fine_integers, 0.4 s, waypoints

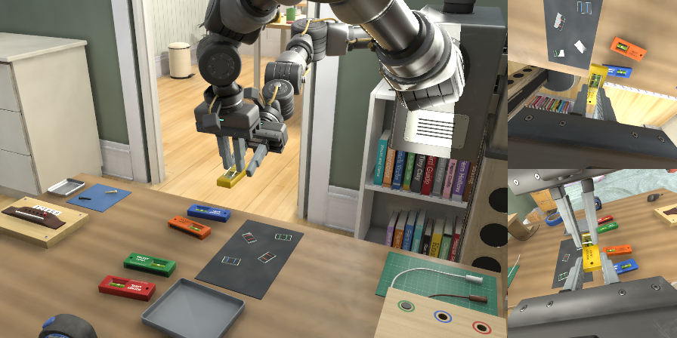R 386 377 891, 1 90 -43, 100 -1 0, 29. L 384 414 917, -3 -17 -99, 100 -1 -3, 17. Camera 17 1115 1280, 38 -82 -43, -91 -42 0
38622,37653,89103,-15341,-15237,-9706,2933,38437,41357,91725,21600,21361,-2170,1716

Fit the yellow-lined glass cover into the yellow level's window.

38633,37652,89105,-15337,-15233,-9707,0,38667,41390,91240,21688,21250,-2058,1255
